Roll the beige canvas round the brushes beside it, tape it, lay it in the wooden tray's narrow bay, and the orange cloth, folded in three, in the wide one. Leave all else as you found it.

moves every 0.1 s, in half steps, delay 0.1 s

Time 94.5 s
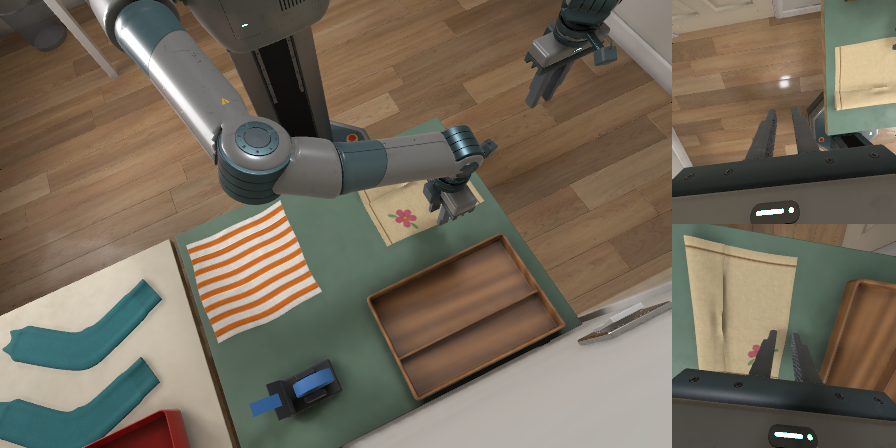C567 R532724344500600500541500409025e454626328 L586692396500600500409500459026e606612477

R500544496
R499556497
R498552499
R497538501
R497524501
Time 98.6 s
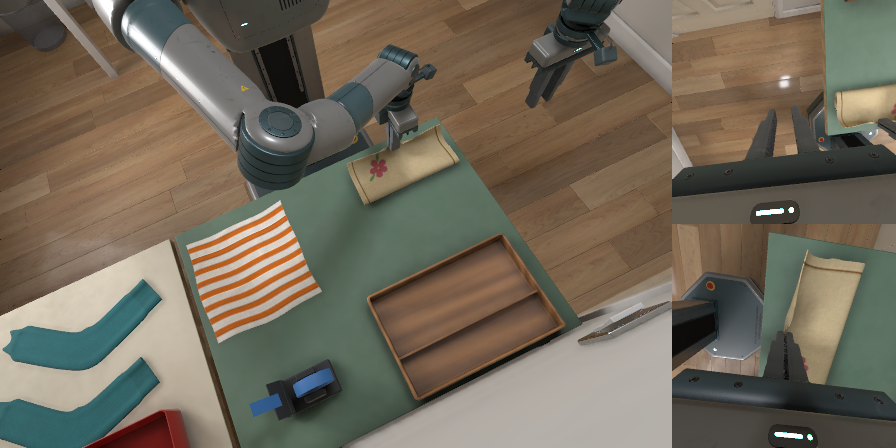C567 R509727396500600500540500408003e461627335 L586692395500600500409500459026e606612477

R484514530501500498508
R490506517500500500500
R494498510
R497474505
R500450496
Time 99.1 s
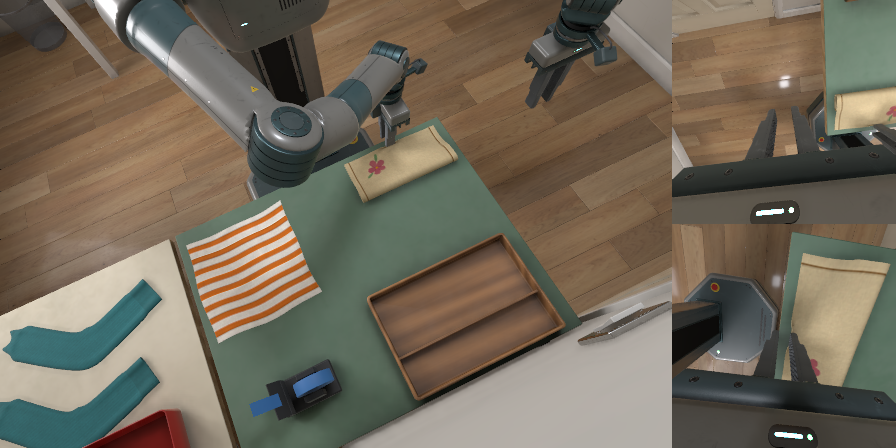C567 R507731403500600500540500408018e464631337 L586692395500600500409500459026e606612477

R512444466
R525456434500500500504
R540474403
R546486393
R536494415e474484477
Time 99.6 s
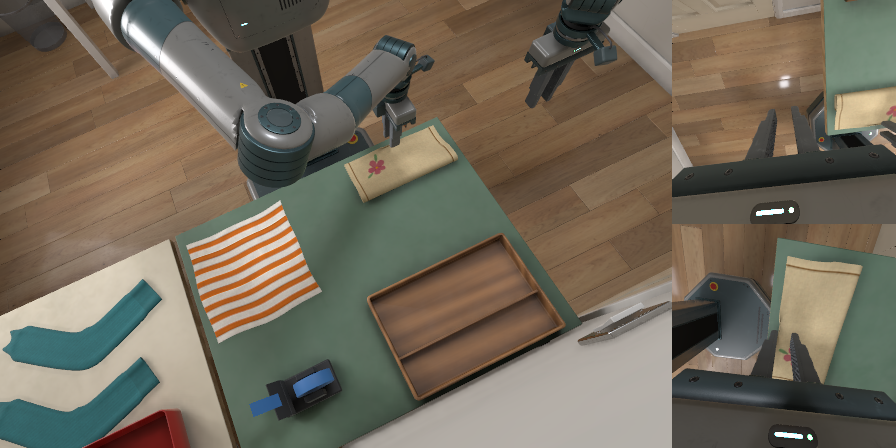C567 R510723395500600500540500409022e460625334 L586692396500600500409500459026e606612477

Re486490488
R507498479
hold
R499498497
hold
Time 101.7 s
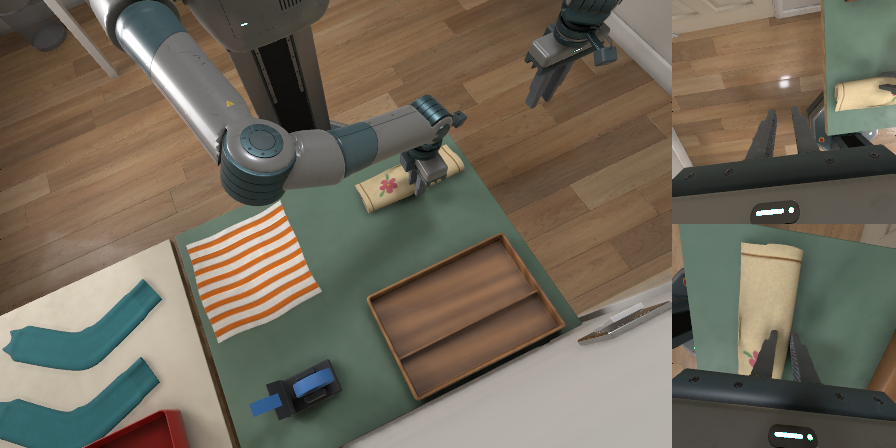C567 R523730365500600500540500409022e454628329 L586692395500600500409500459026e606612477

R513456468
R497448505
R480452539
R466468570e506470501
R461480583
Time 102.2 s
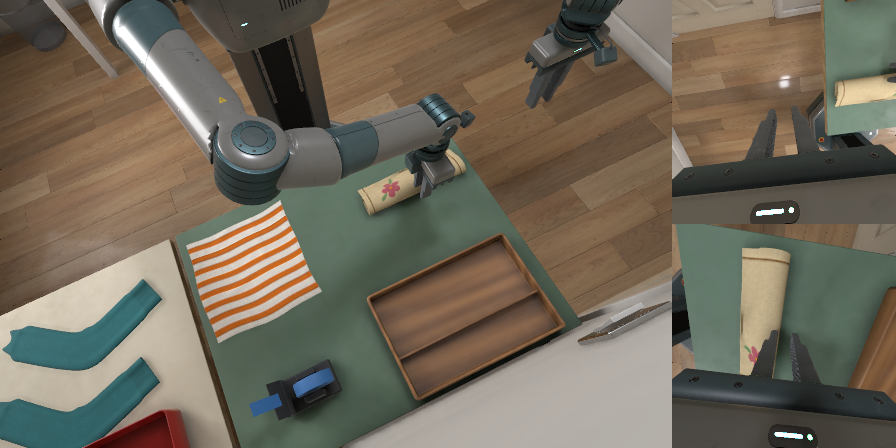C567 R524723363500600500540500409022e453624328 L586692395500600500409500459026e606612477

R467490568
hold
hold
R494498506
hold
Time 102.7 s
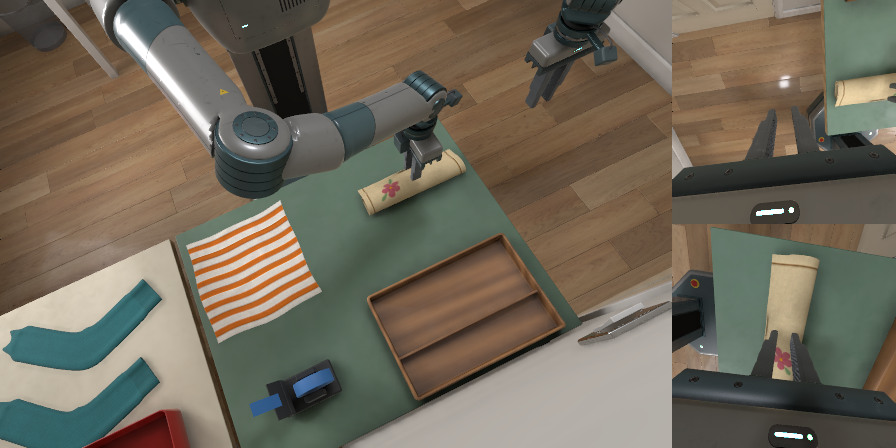C567 R520722373500600500540499409022e455621328 L586692396500600500409500459026e606613477

hold
R497520505
R497542505
R496552507
R497548501
R506532481
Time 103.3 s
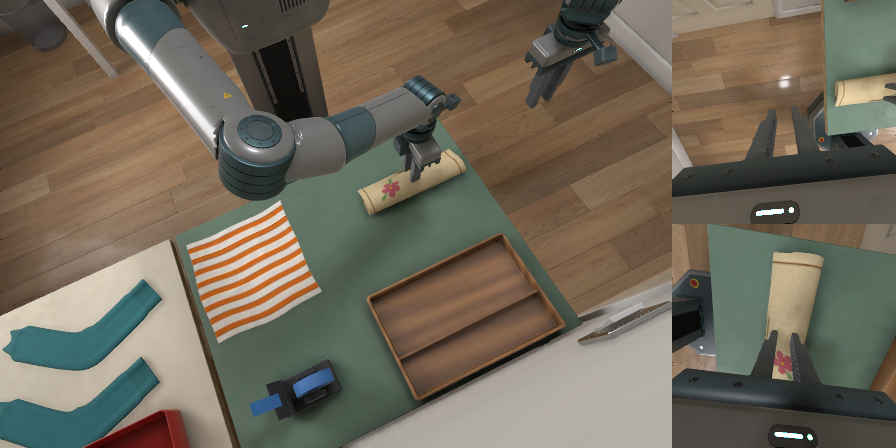C567 R519726373500600500540500409022e455625329 L586692396500600500409500459026e606613477

R516516459
R525506438
R531500428
R533500424
R531496428
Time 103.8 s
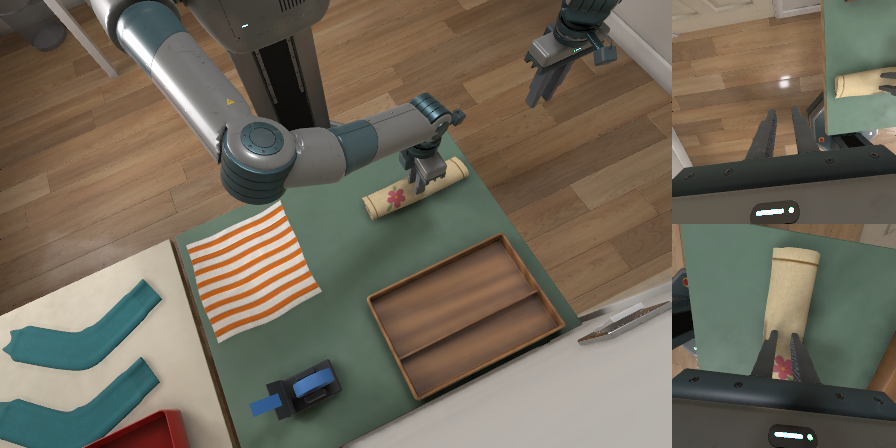C567 R523730366500600500541500409022e454628329 L586692396500600500409500459026e606613477

R522478444
R511456467
R496444503
R483448530
R482466536
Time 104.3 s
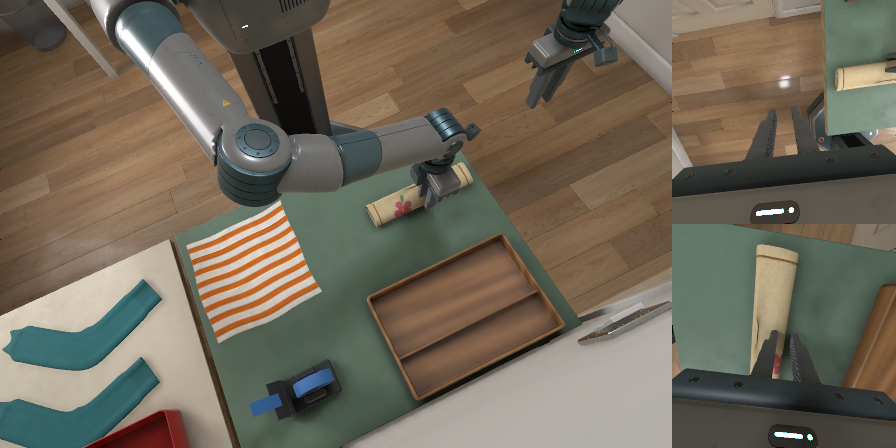C567 R527726356500600500540500408022e453626328 L586692395500600500409500459026e606613477

R486482524
hold
hold
R496498503
hold
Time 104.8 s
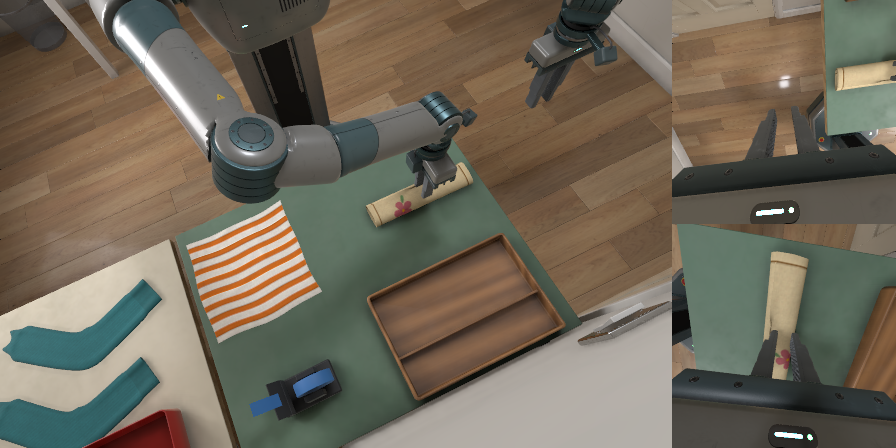C567 R525722361500600500540500409022e453623327 L586692395500600500409500459026e606613477

hold
hold
R488516521
R481534538
R480548539
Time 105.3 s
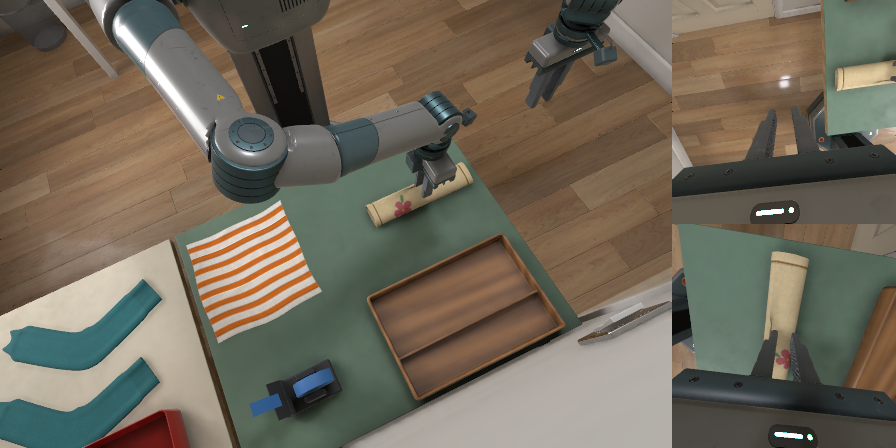C567 R525722361500600500540500409022e453623327 L586692395500600500409500459026e606613477

R489548524
R501536494
R512520470e502516505
R518508451e499508502
R520498447e503498502
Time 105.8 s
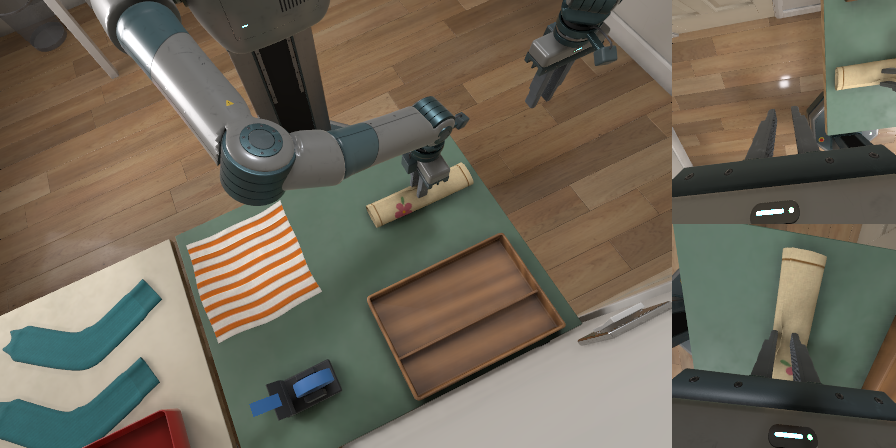C567 R524730364500600500541500409022e454628329 L586692396500600500409500459026e606613477

R515478456e501490498
R509454475
R497444505
R484450532
R482466536
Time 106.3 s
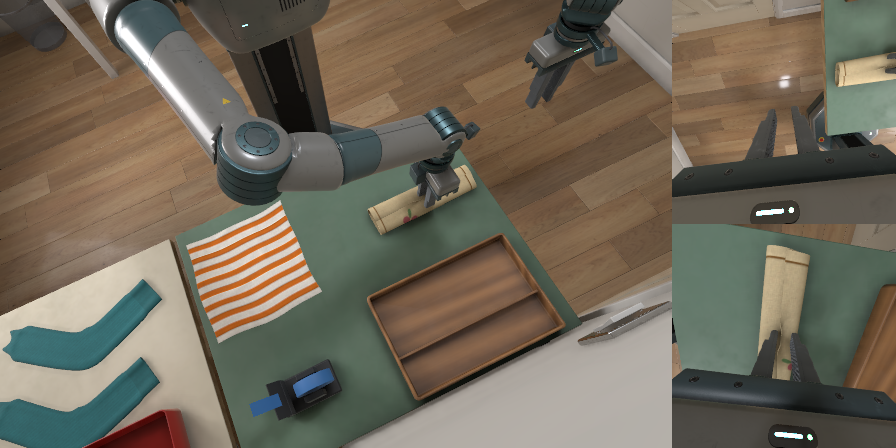C567 R527726357500600500540500409022e454625328 L586692395500600500409500459026e606612477

R486480524
hold
hold
R496498503
hold
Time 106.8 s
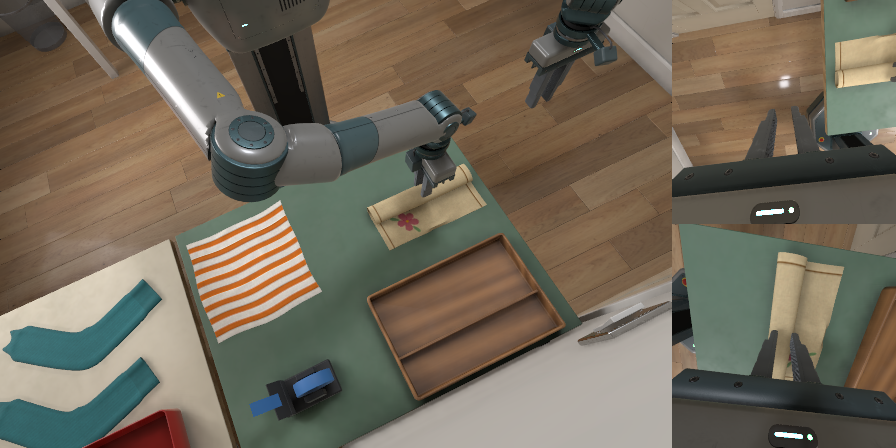C567 R525722361500600500540500409022e453622328 L586692395500600500409500459026e606612477

R500500496500500500503
R515502465
R531508428500500500503
R541512401
R542518395
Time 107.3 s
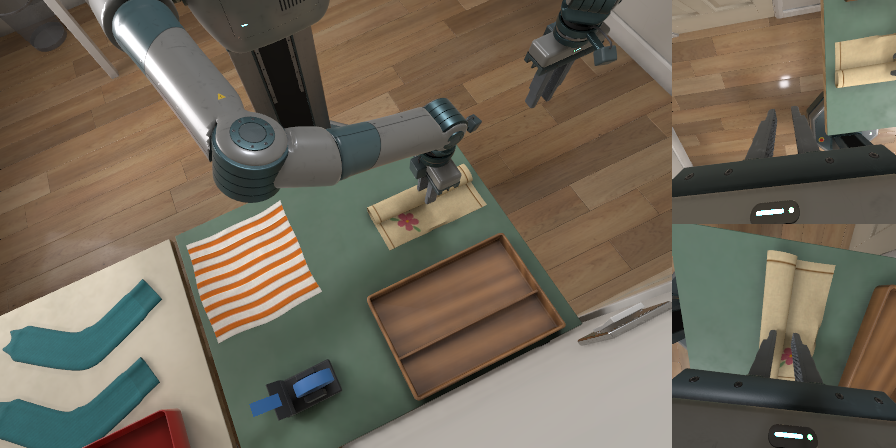C567 R528722356500600500540500409026e453623328 L586692396500600500409500459026e606612477

R534528418
R523540446
R511548472
R502548488
R499540497
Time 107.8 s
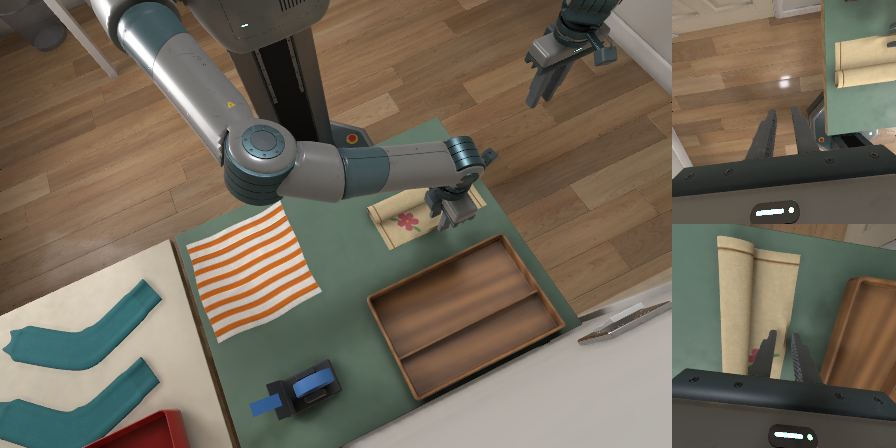C567 R533729343500600500540501409026e455629330 L586692395500600500409500459026e606612477

R498528499
hold
hold
hold
R497500501500500500491
hold
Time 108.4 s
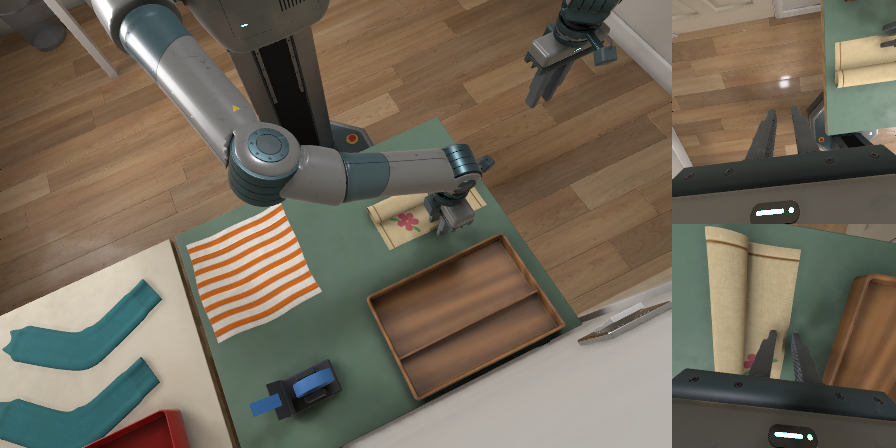C567 R533734342500600500540500409026e455633331 L586692396500600500409500459026e606612477

hold
hold
R498500499498500499491
hold
R498500499498500499495
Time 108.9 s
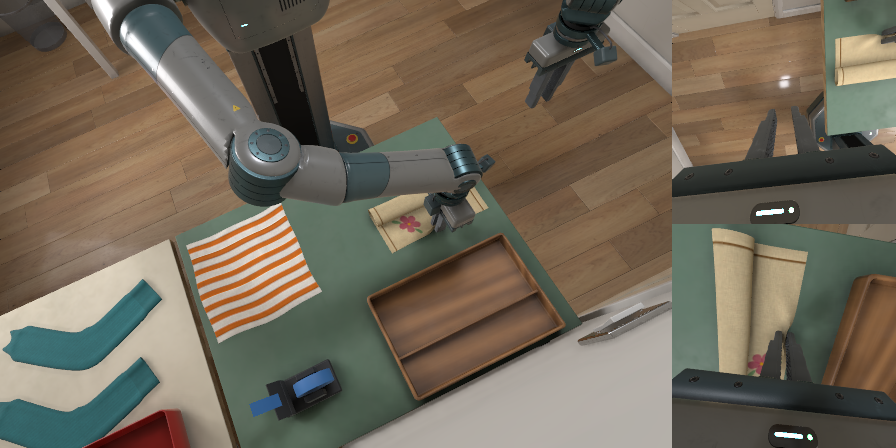C567 R533734342500600500541500409007e455633331 L586692396500600500409500459026e606612477

hold
hold
hold
hold
hold
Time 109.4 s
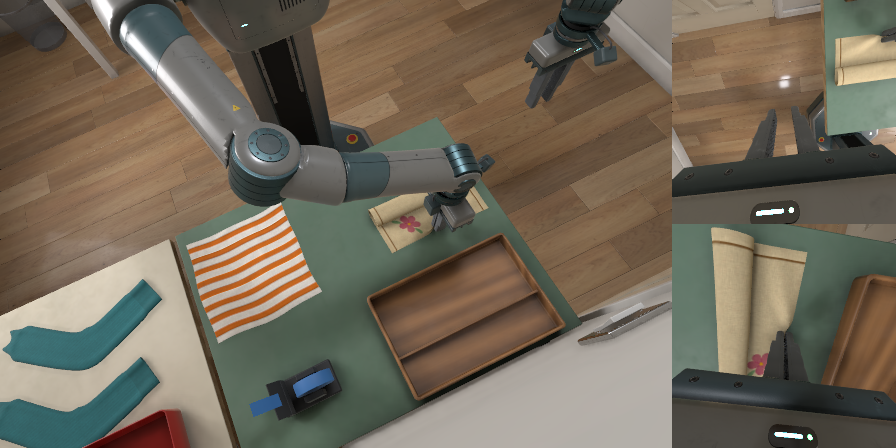C567 R533734342500600500541500409003e455633331 L586692395500600500409500459026e606612477

R493474512
R485448526
R477432545
R470432561
R464446574
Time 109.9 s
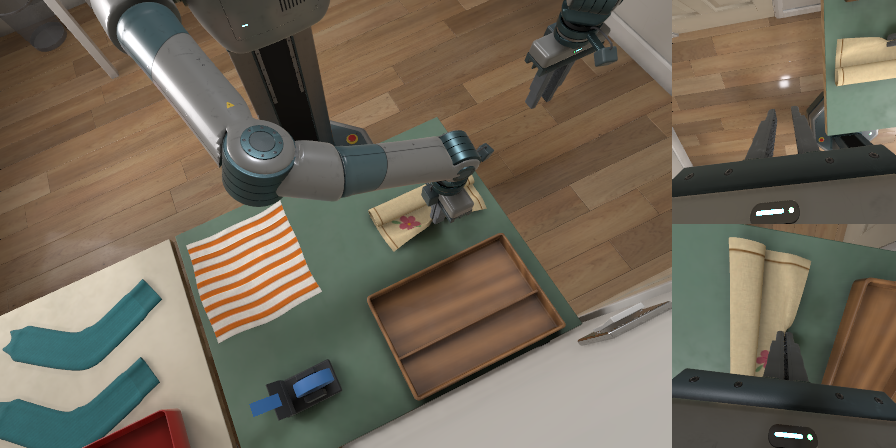C567 R532727346500600499541499409002e454629329 L586692395500600500409500459026e606612477

R462462582502500501500e496466495
R459480587e503476499 Le502498497
R458494591
R456508592
R457516590
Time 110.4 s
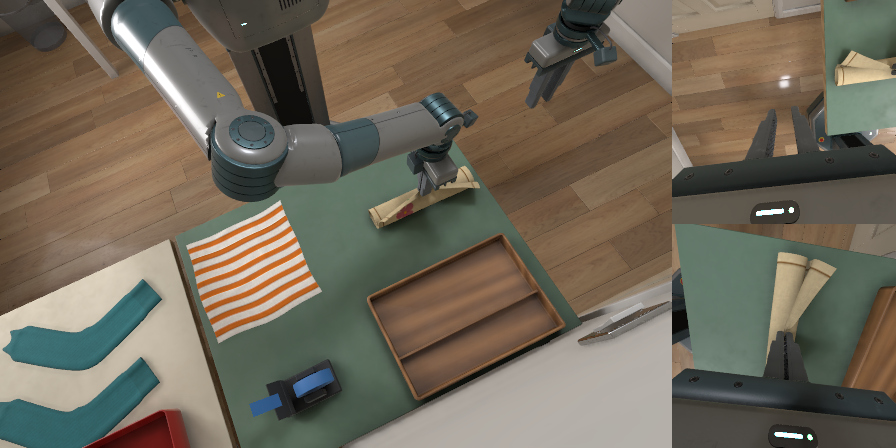C567 R525722362500600499541499409002e453622328 L586693396500600500409500459026e606612477

R458526589
R460534585
R465538575
R470538561500500500510
R479528546500500500507
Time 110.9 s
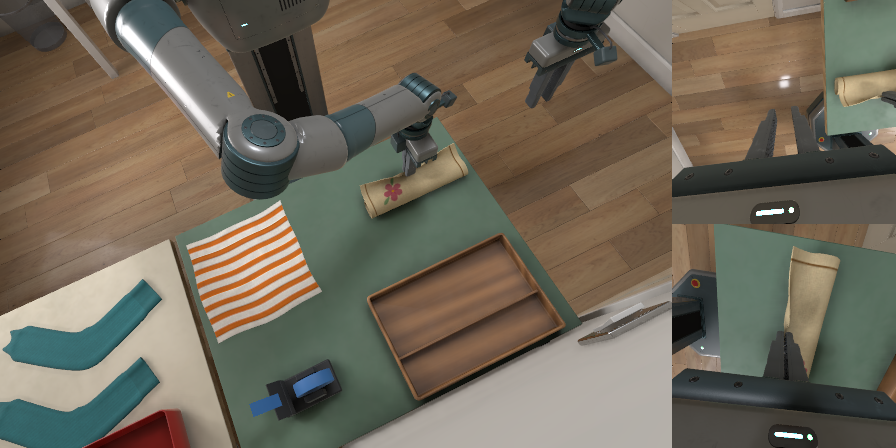C567 R518727377500600500541500409002e456624330 L586692396500600500409500459026e606612477

R484518528500500500511
R490506517
R492498510
R495472504
R501450494500500500504
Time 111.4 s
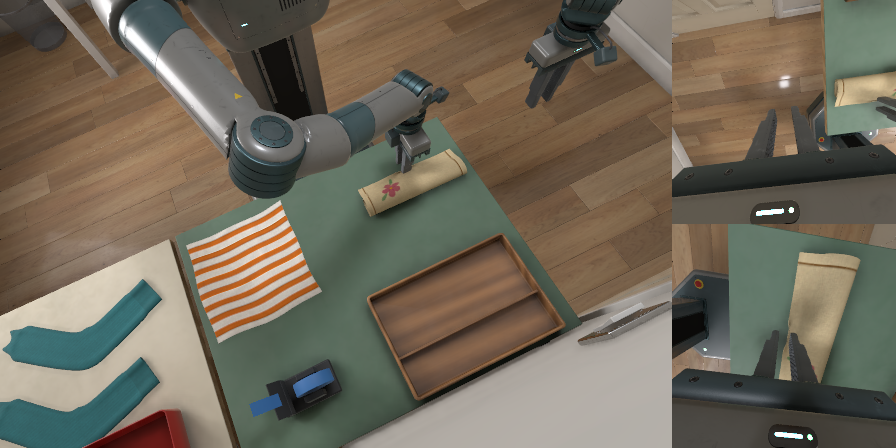C567 R516730382500600500541500409018e458627331 L586692395500600500409500459026e606612477

R516444459
R530456430
R529474431
hold
R506494481
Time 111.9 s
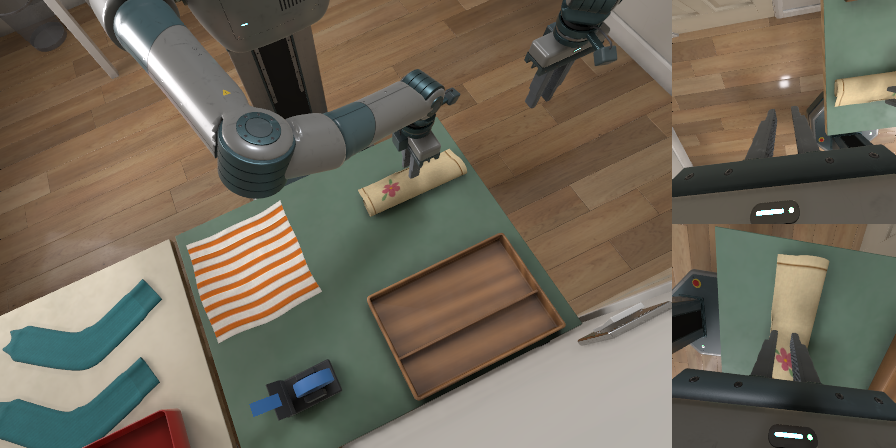C567 R519723374500600500541500409022e455622329 L586692395500600500409500459026e606612477

hold
hold
hold
hold
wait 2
R497500501
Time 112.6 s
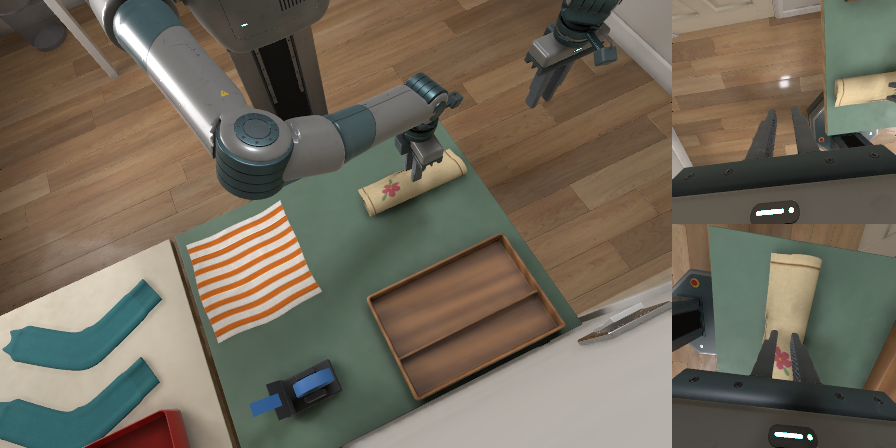C567 R520722372500600500541500409022e455622329 L586692395500600500409500459026e606612477

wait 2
R496518503501502498500
R495538504
R495548504e507530508
R497542501e509526509
R506528485
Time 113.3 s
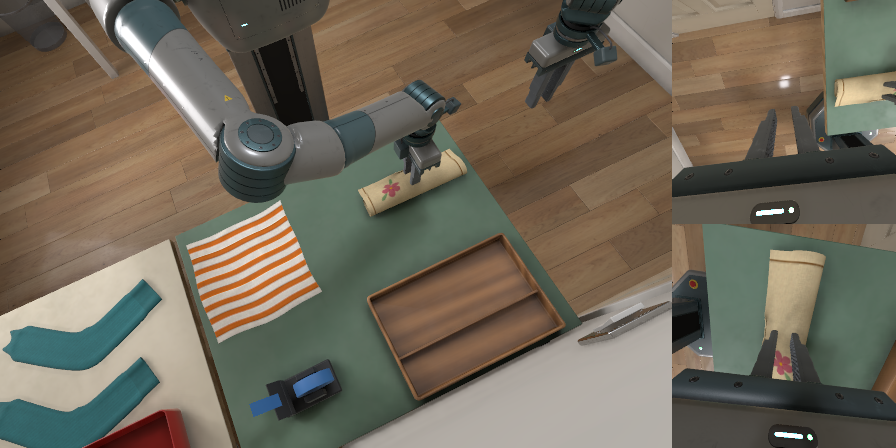C567 R520728372500600500540500408022e455625329 L586692395500600500409500459026e606612477

R513514468
R520504452
R522500444
R524500440
R524500440
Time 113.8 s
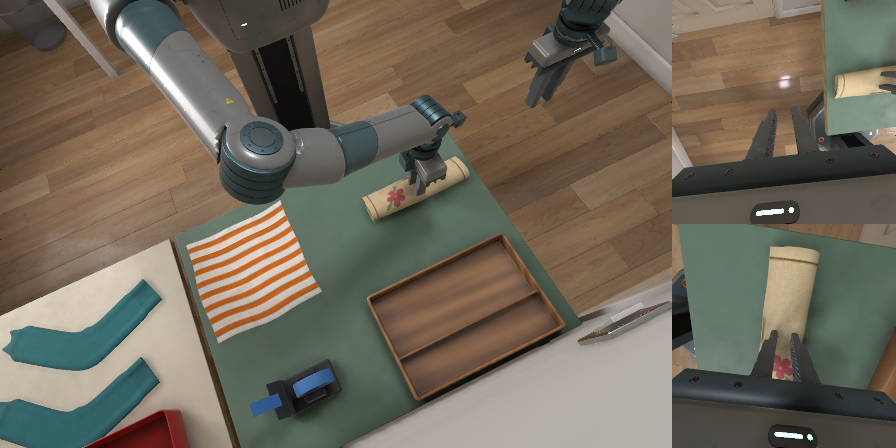C567 R523730366500600500540500408022e454627329 L586692396500600500409500459026e606612477

R524500440
R521498441
R516478454
R508456473
R494446506
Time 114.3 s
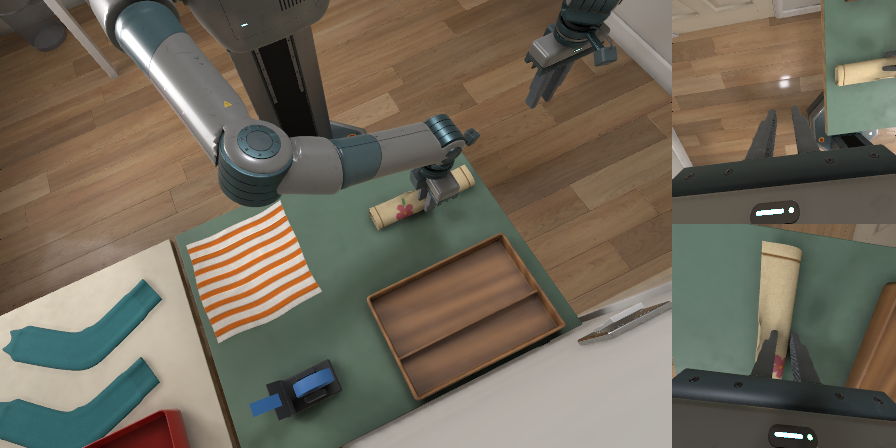C567 R527729355500600501540501408022e454628328 L586693395500600500409500459026e606612477

R484450532
R482466536
hold
hold
hold
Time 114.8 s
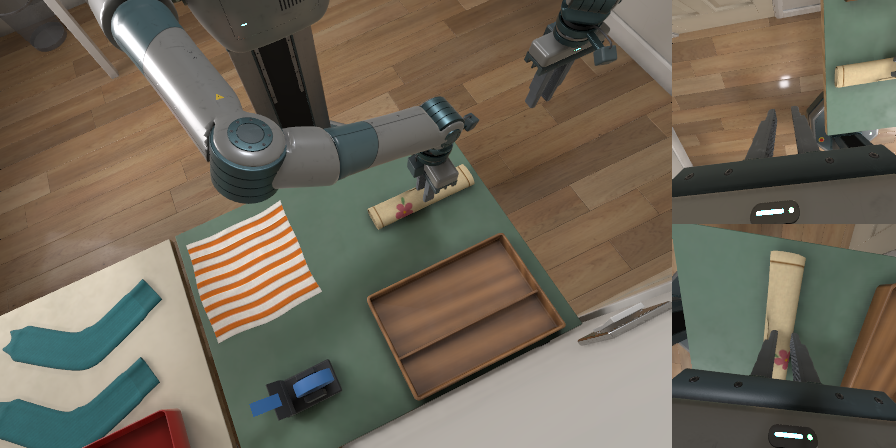C567 R526722359501600500540500408022e453622327 L586692396500600500409500459026e606612477

R496498503
hold
R492494498500502500500
R472480468502514497500
R446464436505528491500
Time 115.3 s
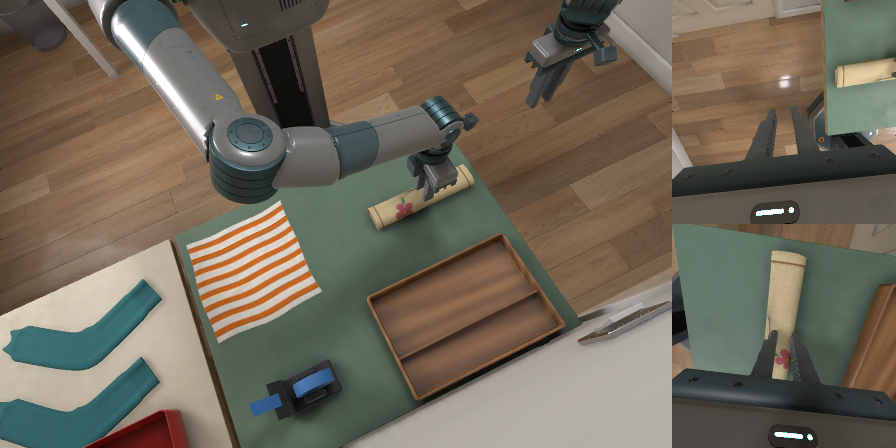C567 R525722359500600500539500408022e453622327 L586692396500600500409500459026e606612477

R423452407508538486500
R411448396510544483500e355466424
R407446391510546483500
R407448391511546483500
R408452390513546484500
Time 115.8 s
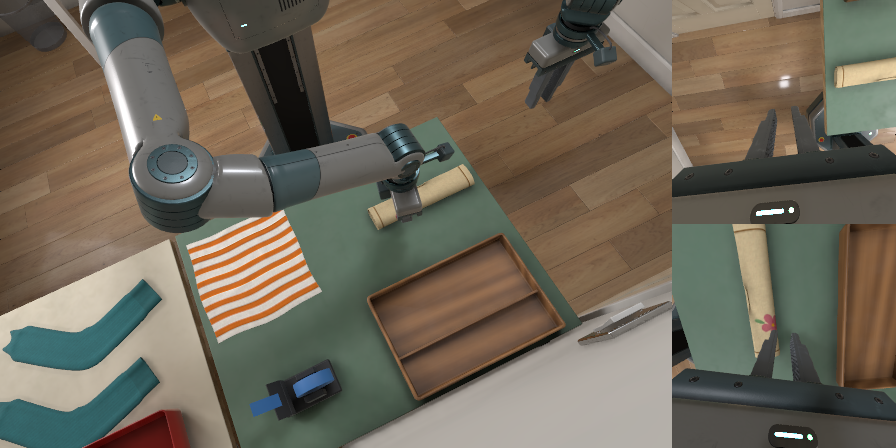C567 R511713341510599504515502401022e431617315 L586692395500600500409500459026e606612477

R406454389515546485500
R406458389517546486500
R405460388517546486503e352494482
R405464388517544486500
R405466388517544486500
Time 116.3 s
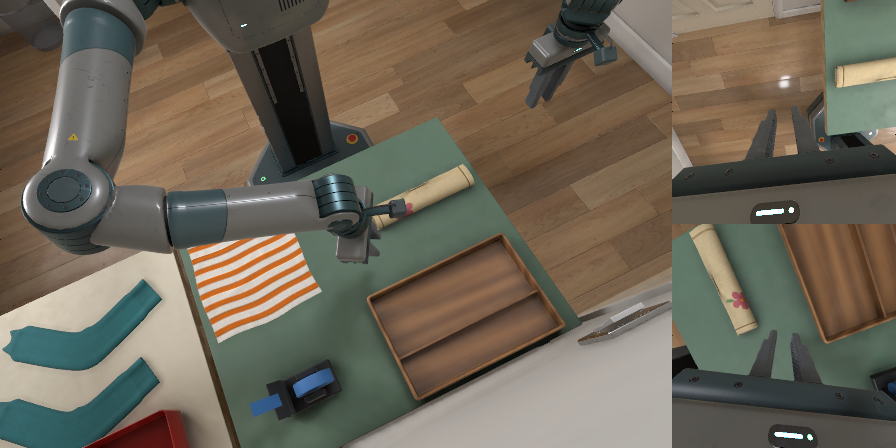C567 R494705320522597509485512402025e401614308 L586692395500600500409500459026e606612477

R405468388518544487500
R405470388520544488500
R406474386522544489500
R406478386522544489500
R404480385522544489500
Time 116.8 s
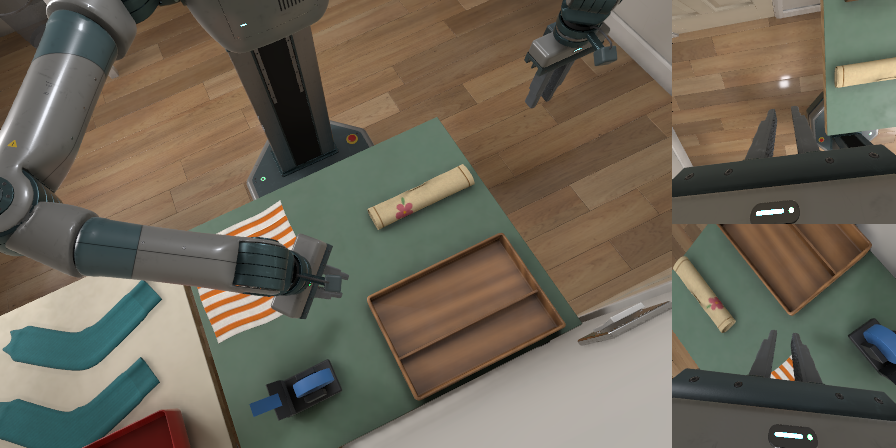C567 R476699298533594513460527412025e376615308 L586692395500600500409500459026e606612477

R404484385523542488500
R401486386525542489500e438520516
R404488385526542490500
R402492384526542490500
R405496383528540490503
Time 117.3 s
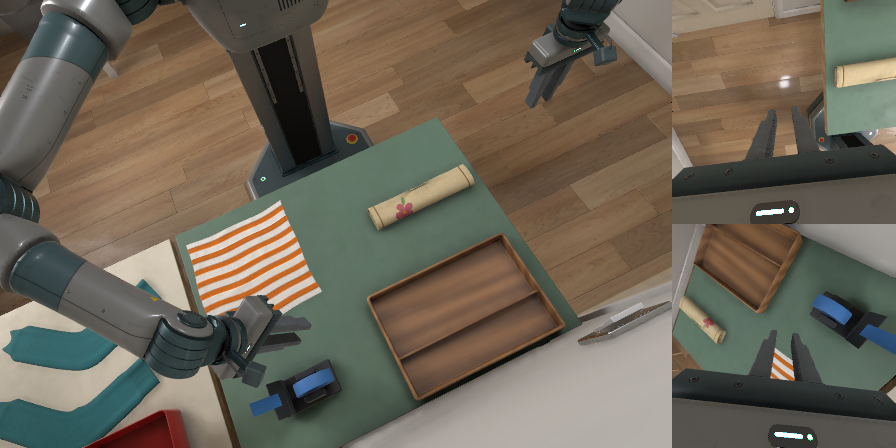C567 R458697276544588518440543433025e361619312 L586692395500600500409500459026e606612477

R402500384528540490500
R404502385527538492500
R411504393526536494500
R420506405524532495500
R435506420521526496500
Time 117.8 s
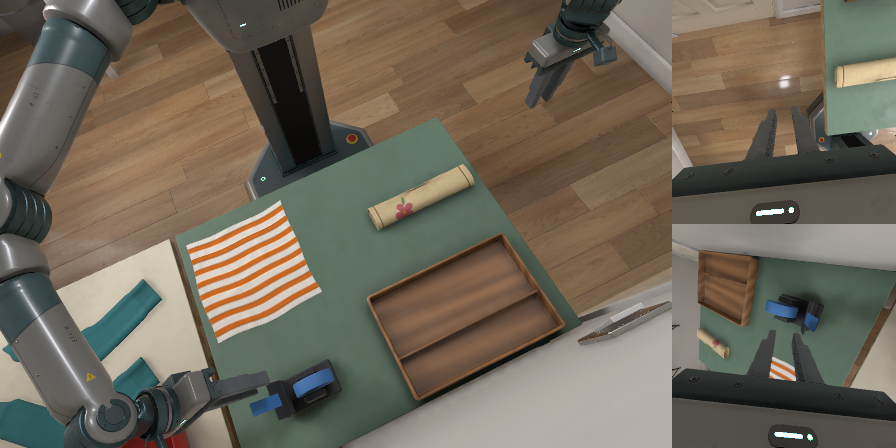C567 R440697253554582522429557459028e361625312 L586692395500600500409500459026e606612477

R454504447514518496500
hold
hold
hold
hold
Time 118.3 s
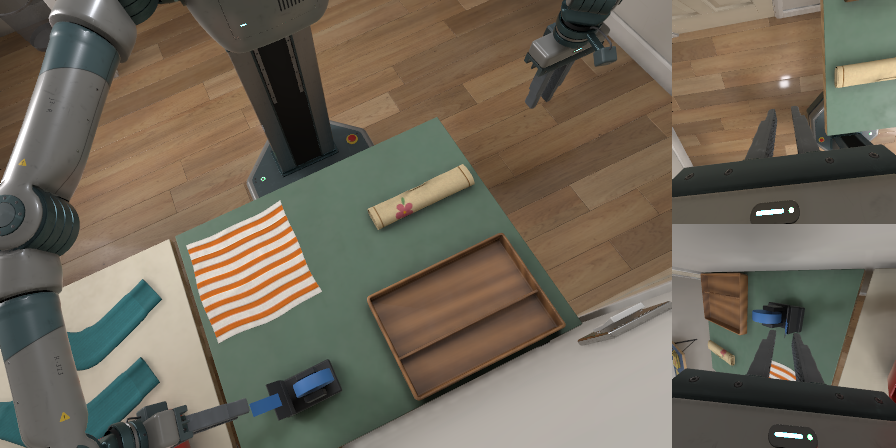C567 R433698245558579522427562471028e370629310 L586692395500600500409500459026e606612477

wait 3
R500498504
hold
R500496504
hold
hold
R500498504
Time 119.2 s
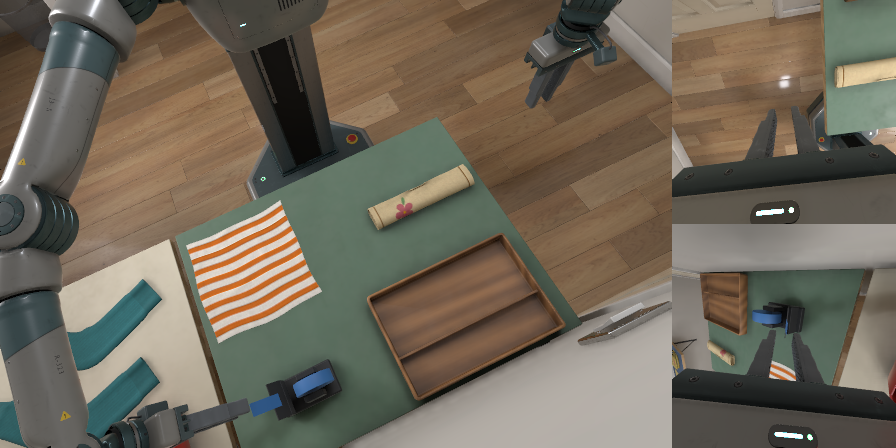C567 R434698245557579522427562471028e370629310 L586692395500600500409500459026e606612477

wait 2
R501504498500498500500
R505512491502494501500
R511520488502490501497
R520528493
R527536506499494502497
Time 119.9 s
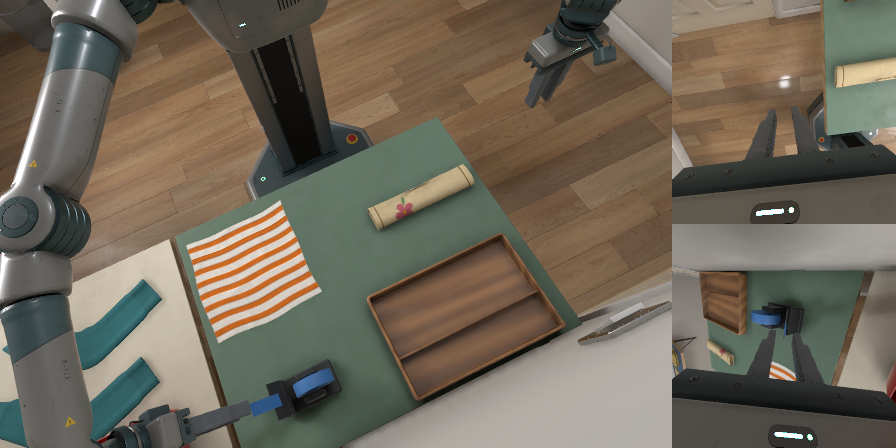C567 R434699243557579524428562470025e377630309 L586692396500600500409500459026e606612477

R531542515
R528546520
R526540519
R521530516
R515518510
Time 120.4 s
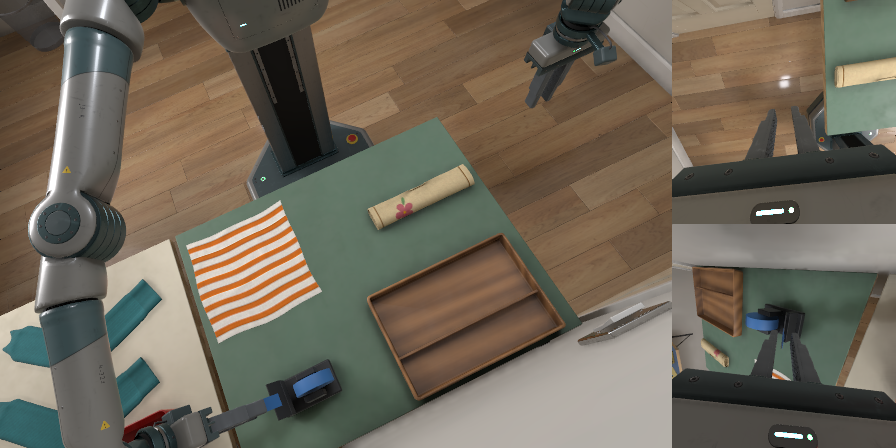C567 R440707244556579525428561467022e386635309 L586692396500600500409500459026e606612477

hold
hold
R497498505500500500478
R497498505
hold
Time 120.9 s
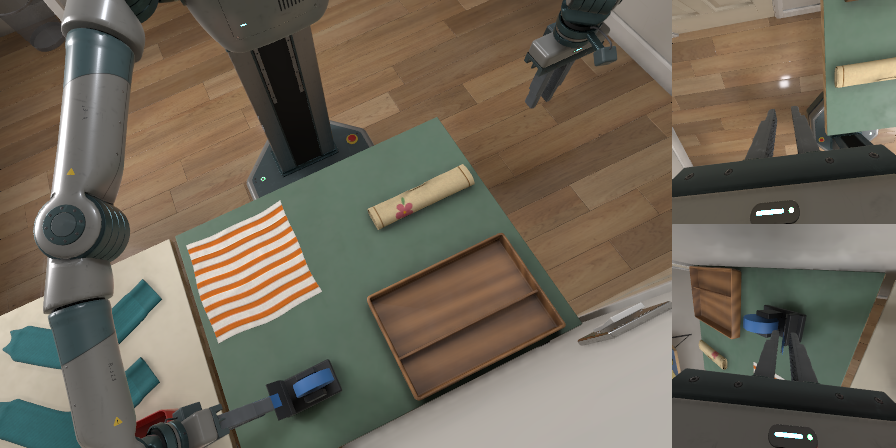C567 R442710245556579525428561467002e386637310 L586692395500600500409500459026e606612477

hold
hold
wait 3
R496496507
hold
hold
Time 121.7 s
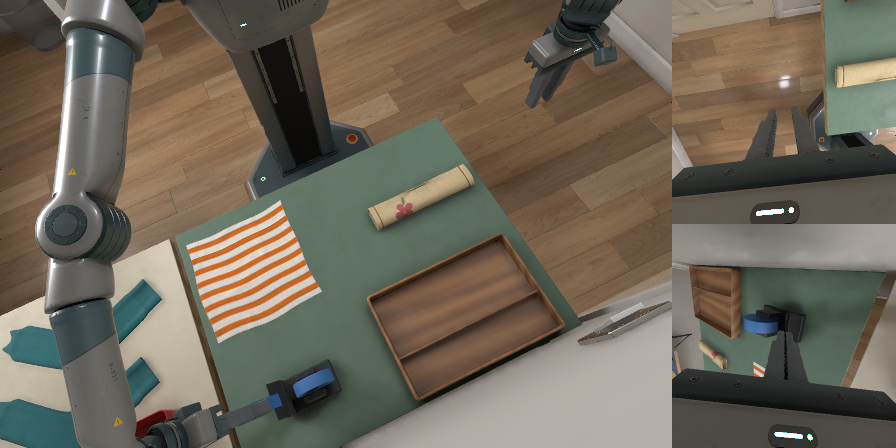C567 R442710245555579525428561467001e387637310 L586692395500600500409500459026e606612477

hold
hold
R498494508494500510500
R500494509490500522500
R501492510485500531500
